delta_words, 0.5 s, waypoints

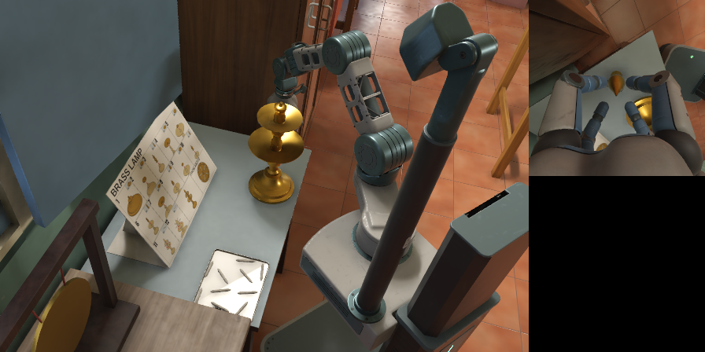R 132 1121 1302, 0 100 0, -1 0 -100, 50, tips 0 -35 157, 34 0 157, 0 34 157, -35 0 157. Base. Camera 1217, 5 72 69, 100 -7 0

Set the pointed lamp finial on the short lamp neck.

R left 1 down 72t500500500i500500500m500500500r501500500
